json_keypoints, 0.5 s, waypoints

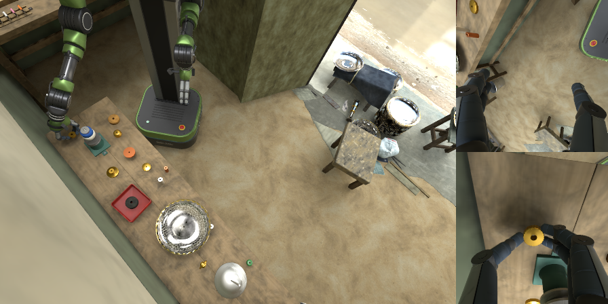R 598 -278 35, 0 0 -100, -90 44 0, 25, tips 0 -20 145, 12 22 146, -12 22 146. L 329 246 157, 43 4 -90, -90 -9 -43, 126, tips 0 75 145, 12 -74 147, -12 -74 147. Base. Camera 1081 471 1226, -41 2 -91, -14 99 9
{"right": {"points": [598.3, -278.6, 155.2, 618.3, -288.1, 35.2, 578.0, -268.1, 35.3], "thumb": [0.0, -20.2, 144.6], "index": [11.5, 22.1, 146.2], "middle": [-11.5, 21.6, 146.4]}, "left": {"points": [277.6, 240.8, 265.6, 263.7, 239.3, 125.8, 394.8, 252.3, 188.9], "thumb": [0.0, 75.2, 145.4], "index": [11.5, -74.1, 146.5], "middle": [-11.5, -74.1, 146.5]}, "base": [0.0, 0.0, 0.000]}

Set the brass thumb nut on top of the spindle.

{"right": {"points": [607.2, -215.2, 317.8, 621.9, -218.6, 197.8, 592.3, -212.6, 197.8], "thumb": [0.0, -5.6, 138.8], "index": [11.5, 9.5, 142.4], "middle": [-11.5, 8.6, 142.4]}, "left": {"points": [277.2, 240.8, 265.7, 263.3, 239.3, 126.0, 394.4, 252.3, 189.1]}, "base": [0.0, 0.1, 0.000]}
